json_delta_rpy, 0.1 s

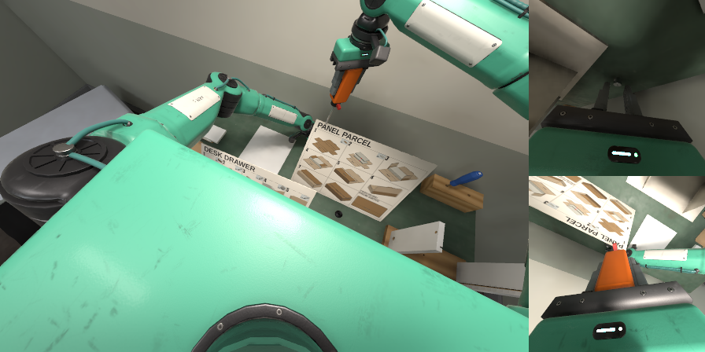R 604 42 421, 0 -1 -100, -61 79 0, 42. L 716 30 24, 29 -55 -79, 87 49 -1, 26. Base. Head 28 65. Camera 112 29 772, 37 20 -91, 48 -88 0

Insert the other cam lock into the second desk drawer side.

{"right": {"position": {"x": -0.2, "y": 0.5, "z": 0.1}, "grip": 0.29}}
